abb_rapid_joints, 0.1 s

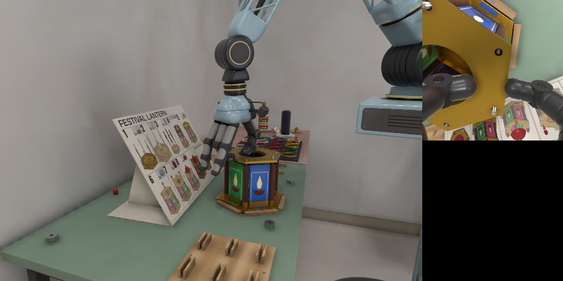R joints -45 32 1 120 -6 33 -23, 445 375 148, -2 -9 -100, 28 96 -9, 29, tips 0 -29 159, 30 107 171, 0 23 160, -30 94 176. Torso joints 567. Camera 88 1027 357, 55 -81 -21, -82 -57 0
MoveAbsJ [-44.6,31.8,1.3,119.8,-6.3,32.8,-22.7], vmax, fine, tool0;
g_MoveTo 28.8;
Set_thumb [0.0,-29.1,159.5];
Set_index [30.3,107.0,171.0];
Set_middle [0.0,22.9,159.9];
Set_ring [-30.3,94.1,176.3];
Set_torso [567.0];

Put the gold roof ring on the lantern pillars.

MoveAbsJ [-44.8,32.4,1.2,119.7,-6.5,32.5,-22.5], vmax, fine, tool0;
g_MoveTo 14.2;
Set_thumb [0.0,-15.5,150.8];
Set_index [30.3,108.2,170.4];
Set_middle [0.0,6.5,153.0];
Set_ring [-30.3,95.1,176.3];
